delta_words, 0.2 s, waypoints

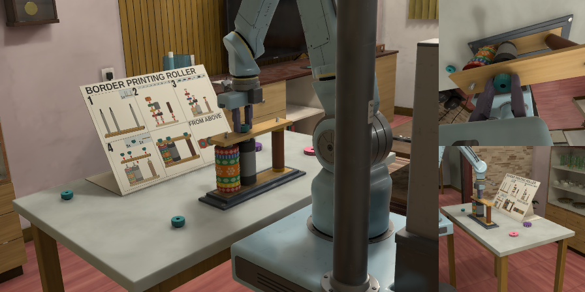R 51 317 1190, 0 100 0, 74 0 67, 28. Base. Camera 489, -2 30 96, 100 5 0

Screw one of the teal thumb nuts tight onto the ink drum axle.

R right 2 near 3 cw 12 close 9 B500500500
